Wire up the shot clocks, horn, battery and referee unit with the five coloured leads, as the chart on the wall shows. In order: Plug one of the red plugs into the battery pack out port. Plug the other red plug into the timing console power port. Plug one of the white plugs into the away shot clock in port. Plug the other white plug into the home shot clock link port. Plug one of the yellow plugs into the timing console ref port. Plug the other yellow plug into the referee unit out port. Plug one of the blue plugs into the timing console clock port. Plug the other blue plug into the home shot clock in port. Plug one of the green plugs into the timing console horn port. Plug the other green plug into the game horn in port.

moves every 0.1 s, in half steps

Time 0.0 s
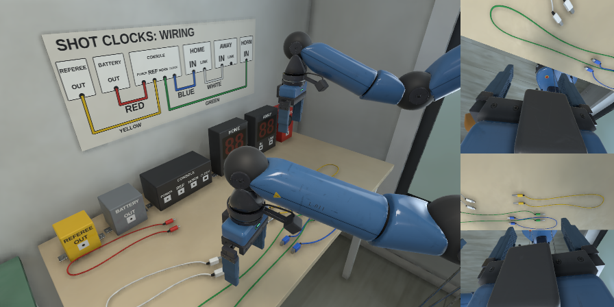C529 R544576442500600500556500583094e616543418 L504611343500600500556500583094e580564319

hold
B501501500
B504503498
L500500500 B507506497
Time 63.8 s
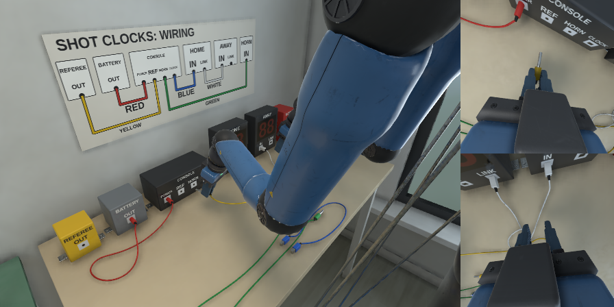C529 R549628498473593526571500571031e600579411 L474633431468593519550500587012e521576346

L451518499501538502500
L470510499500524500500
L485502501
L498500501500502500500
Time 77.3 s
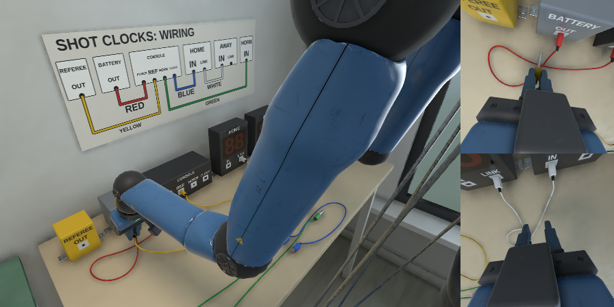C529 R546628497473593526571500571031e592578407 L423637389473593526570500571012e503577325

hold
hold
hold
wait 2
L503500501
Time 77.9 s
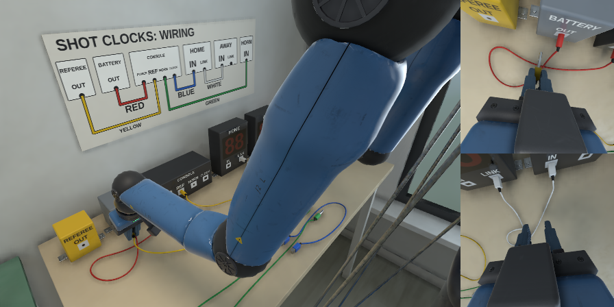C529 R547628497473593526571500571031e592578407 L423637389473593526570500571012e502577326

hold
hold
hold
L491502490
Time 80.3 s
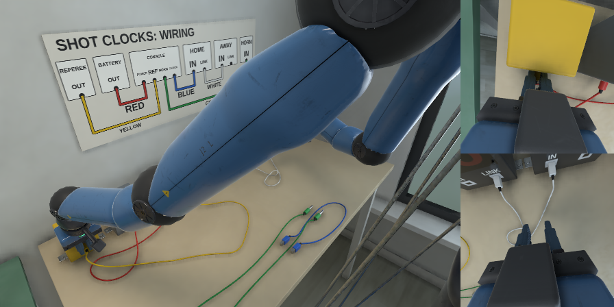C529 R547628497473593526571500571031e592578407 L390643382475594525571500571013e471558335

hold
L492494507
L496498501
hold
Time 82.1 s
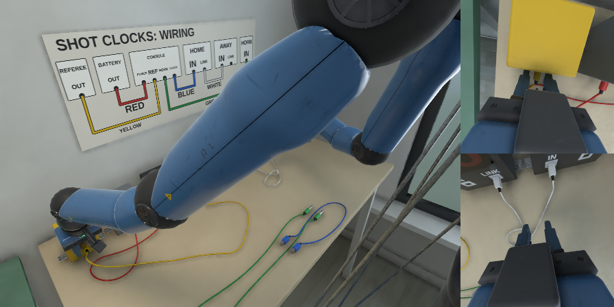C529 R547628497473593526571500571031e592578407 L390643382474593526571500571031e472559334

L505480496503500501500
L513466487
L529454472
L546448460500498500500
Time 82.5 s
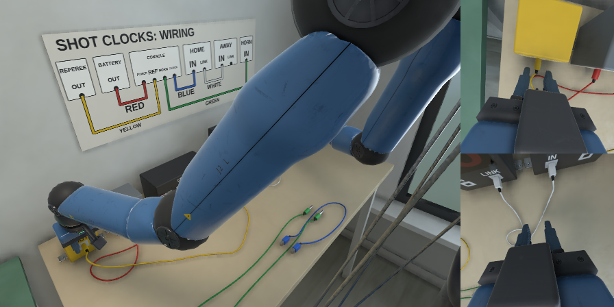C529 R546628497473593526571500571031e592578407 L394635378473593527571500571031e480566330

L576456454497490499500
L601470461497482497500
L614484482496470493500
L619492503495462491497
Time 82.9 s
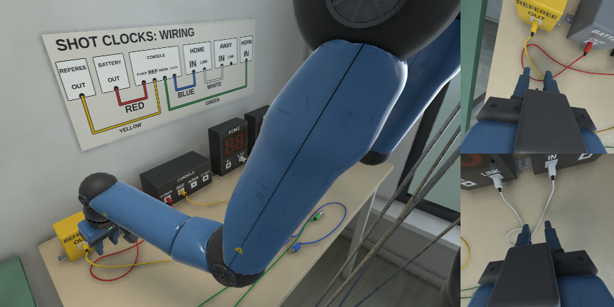C529 R547628497473593526571500571031e592578407 L416629372472594519557500582031e500577322

L622496513495458491500
L623498515494458489500
L623498515496458489500
L624500514496458489500
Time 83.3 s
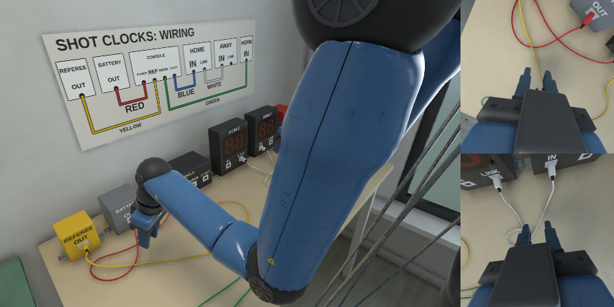C529 R547628497473593526571500571031e592578407 L444628375474596507528500596028e515581317

L625502516498458488500
L625506516498456488500
L625510516500456487500
L626512518500458487500
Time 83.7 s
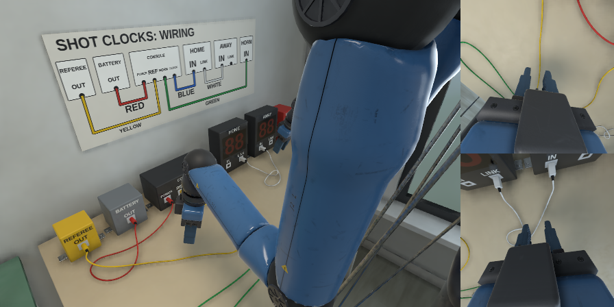C529 R547628497473593526571500571031e592578407 L471629379481598500495499600028e523582312

L626514518500458487500
L623518517502458487500
L624522519505458488500
L626524518505458488500
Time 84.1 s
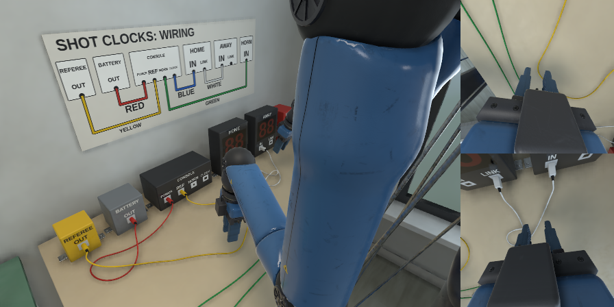C529 R547628497473593526571500571031e592578407 L499633383490599497464499593028e525582308

L624524519505458488500
L622524519505458490500
L613522518505462490500
L598520517505466490500
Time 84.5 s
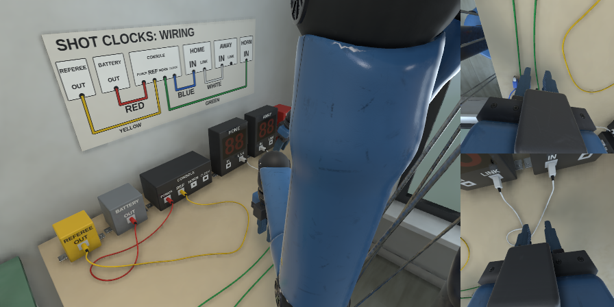C529 R547628497473593526571500571031e592578407 L521638387496600498440499580028e525582308

L571514513504476492500
L544508507503486495500
L522504503
L507502502501498497500
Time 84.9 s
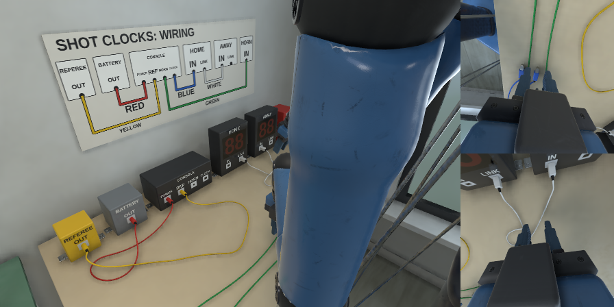C529 R547628497473593526571500571031e592578407 L532640388499600500430500572028e525582309

hold
hold
L501514502500500500495
L501528502500502500491
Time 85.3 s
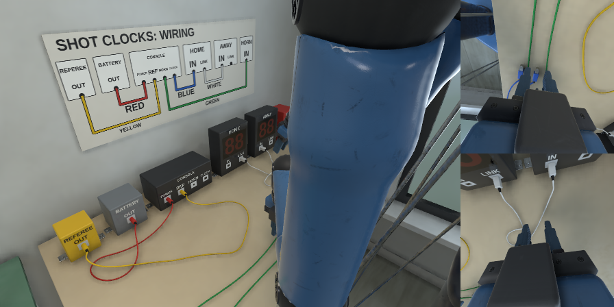C529 R547628497473593526571500571031e592578407 L532642389500600500430500572028e525582309

L499540504
L499546504500502500500
L501540502
L500526500
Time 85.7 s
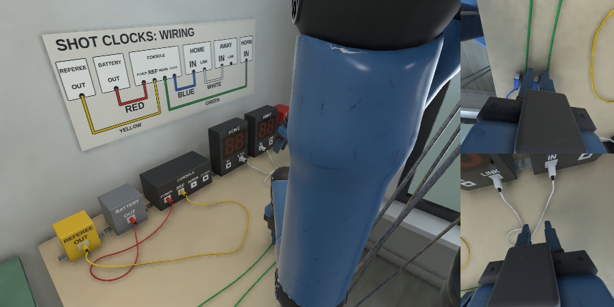C529 R547628497473593526571500571031e592578407 L532651389500600500431500573019e525582310

L500512500
hold
hold
L500500500502500499481
L500500500
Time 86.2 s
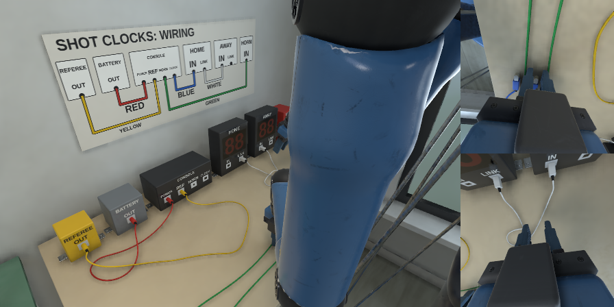C529 R547628497473593526571500571031e592578407 L532652389500600500431500573019e525582310

hold
hold
hold
hold
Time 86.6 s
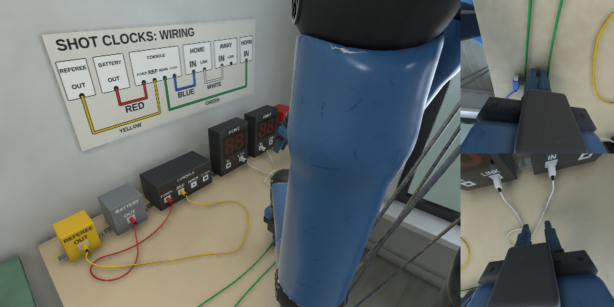C529 R547628497473593526571500571031e592578407 L532652389500600501431500573007e525582310

hold
hold
L503486503
L502468508501504502500
L486452521506516504500
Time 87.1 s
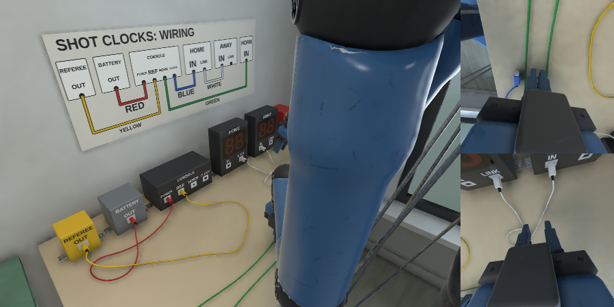C529 R547628497473593526571500571031e592578407 L532647391499600502434498575007e525582310

R499500498 L463440535511530509500
R490498489497500503500 L441442546519544513500
R477496474494500506500 L429452553524554515500
R458494448487500513500 L423460554527556512500
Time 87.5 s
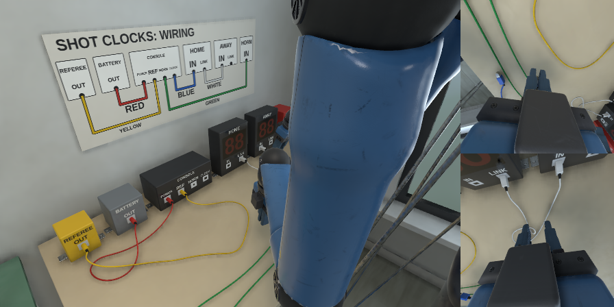C529 R543628493470593523571506571031e592579406 L519635402494598518465481592007e525582311

R440492425483500518503 L426464556528556510500
R425490413480500521500 L427472555530558507500
R419490406476500523500 L429480555530558503500
R418492403475500525500 L431494554531558498500
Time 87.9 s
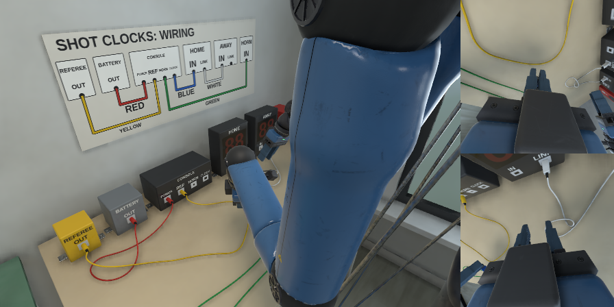C529 R526625473455589508568528568034e593580400 L502630414504591541507459591007e524581313

R417494401475498525500 L433506553530558496500
R416496403475498525500 L433514553529558493500
R418498405475500525500 L434520551529556491500
R422498410476500524500 L441522544524550490500
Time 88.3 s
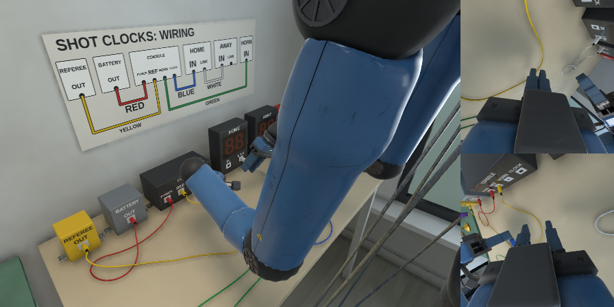C529 R508625451439579492560552560034e594581394 L487634425531579553539439569007e515579325

R429500416478500524500 L449522538520546489500
R432504419480500521500 L459516528516538491500
R432510421481500519500 L473510519510526492500
R442522433486500515500 L486506509505514496500
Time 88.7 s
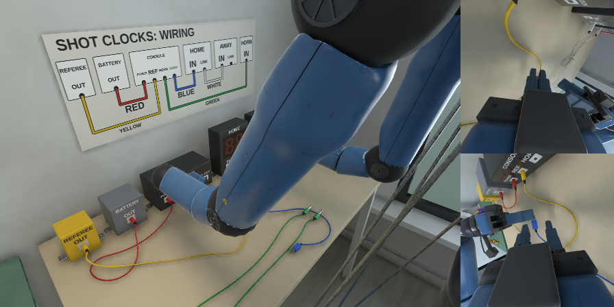C529 R493627434429568481552569551034e594581391 L479637431549571551549429551007e499571341

R457536451 L494502502502506499500
R470538466
R477534474 L502498499
R481528481
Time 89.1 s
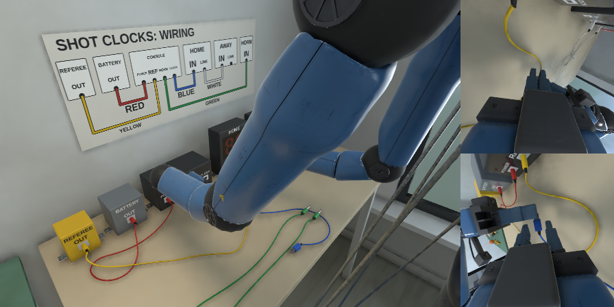C529 R486635426427566480550570550034e592581391 L479637431550571550550429550007e498570343

R483522487500500500466
R491514490
R496504495
hold
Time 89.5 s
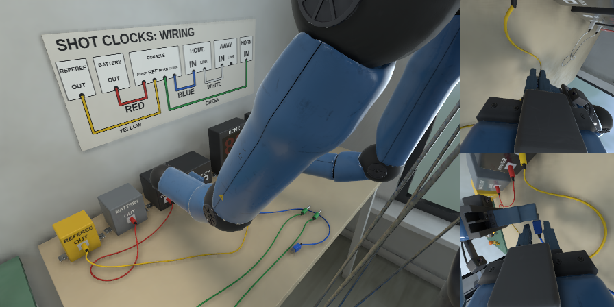C529 R484637424427566480550570550020e591581392 L479637431550571550550429550007e498570343

hold
R500498500
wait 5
R500498500
hold
hold
L500500500500500500517
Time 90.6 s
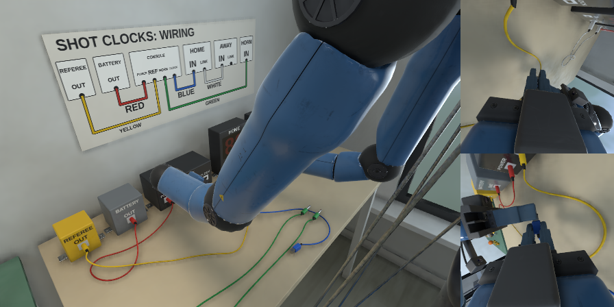C529 R484637425428566480550570550015e591581392 L479637431550571550550429550007e498570343

hold
hold
hold
L499498498
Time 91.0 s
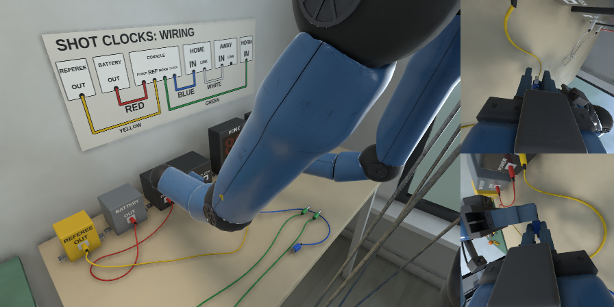C529 R484637425427566480550570550015e591581392 L479637431550571550550429550024e497570343

L493490492
L484478482
L470464466497498505500
R501498502 L462458449492496513505
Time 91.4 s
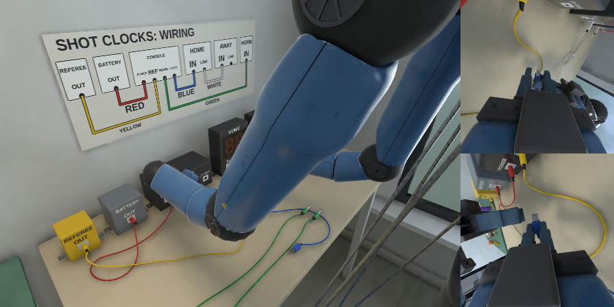C529 R484637425427566480550570550015e591581392 L474631425547573550552432552024e498572339

R499492511504500494500 L460472429483494531500
R497486524513500487500 L458486417473492547507
R498478545525500475500 L459494412471490552500
R498474564535500465500 L461496414471492554500
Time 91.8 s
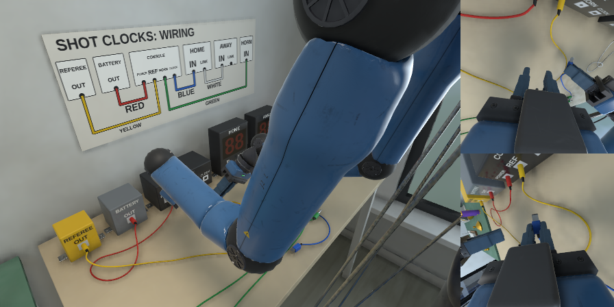C529 R484634432437577490559555559015e588580394 L465628407515592536566464566031e508578328

R496486577540500460500 L462494416471494554500
R498500583541500457500 L463494426474496549500
R497516581541500459500 L474496445482498535500
R498526572536502463500 L485496467488500523500
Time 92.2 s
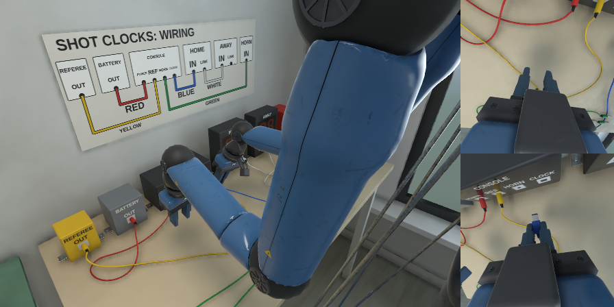C529 R483635450463592516569515570015e575577400 L458627392485597520570496571031e517581319

R500520551527502472500 L493498485
R499512530518500484500
R500506513
hold
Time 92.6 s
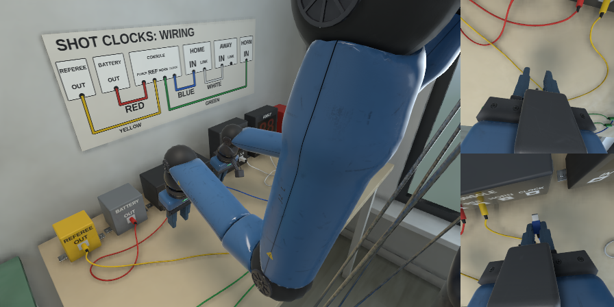C529 R483637456473593526571500571015e568574402 L458627392482597519571499571031e517581318

hold
hold
hold
hold
R500502500
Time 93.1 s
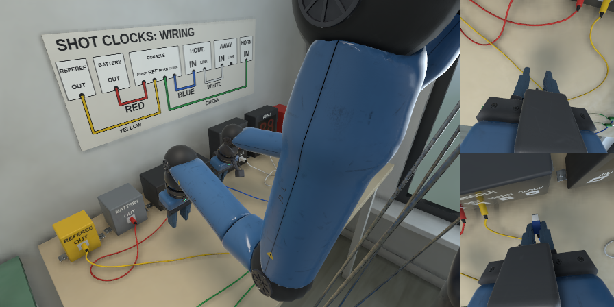C529 R483637456473593526571501571015e569574402 L458627392482597519571499571031e517581318

hold
hold
R500500500
R497508503
R491518511
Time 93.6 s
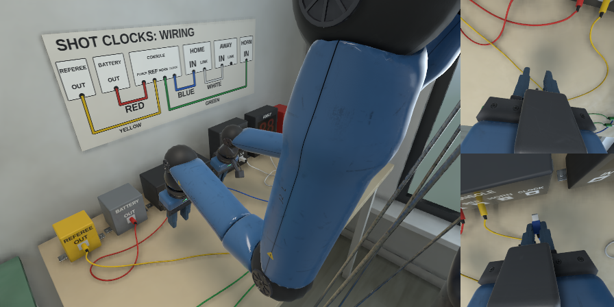C529 R482639456473593526571501571015e568573403 L458627392482597519571499571031e517581318

R482524521
R475526525502500499500
R475516525
R479506519500500500500
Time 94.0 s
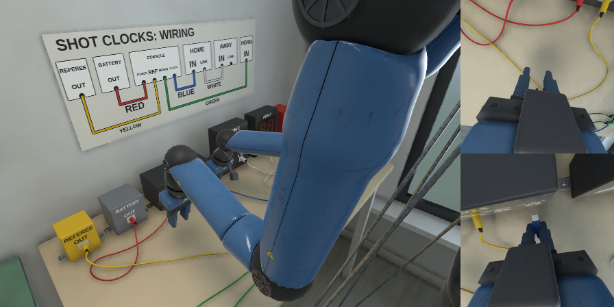C529 R478644461474593527571500571015e561569407 L458627392482597519571499571031e517581318

R484500516
R486498515
R488498514
R487498513
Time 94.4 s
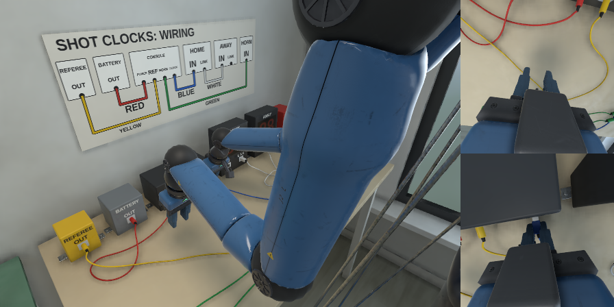C529 R474644464474593526571500571015e556565411 L458627392482597519571499571031e517581318

R483494518
R480490521
R481490519
hold
